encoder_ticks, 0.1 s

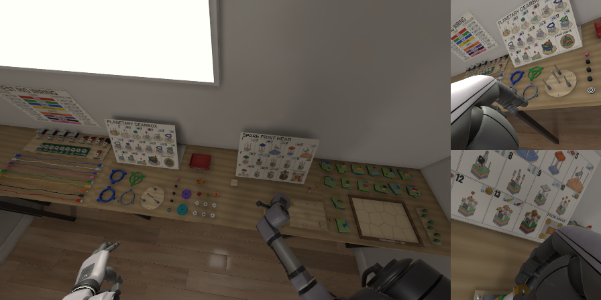R joints -24 -2 102 -37 -65 76, 288 -351 105, 0 1 -100, 44 -90 -1, 10, tips 14 35 124, 21 59 126, 5 60 125, -11 40 59, -27 38 55. L joints -19 19 133 11 -76 13, 369 320 271, 0 0 -100, -100 0 0, 96, tips 15 12 123, 26 -105 124, 5 -106 125, -16 -106 122, -40 -102 103. Torso joints 762. Base. Head -28 58. Camera 221 -32 961, 47 -25 -85, -47 -88 0
1771,2031,3213,1624,1310,2908,10,14,35,124,21,59,126,5,60,125,-11,40,59,-27,38,55,1831,2267,3566,2171,1182,2201,96,15,12,123,26,-105,124,5,-106,125,-16,-106,122,-40,-102,103,762,0,0,2048,1730,2708

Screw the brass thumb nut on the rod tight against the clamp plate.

1871,1999,3138,1582,1084,3175,0,17,49,119,20,52,123,5,53,122,-11,41,57,-27,39,53,1832,2266,3566,2172,1182,2201,96,15,12,123,26,-105,124,5,-106,125,-16,-106,122,-40,-102,103,762,0,0,2048,1730,2708
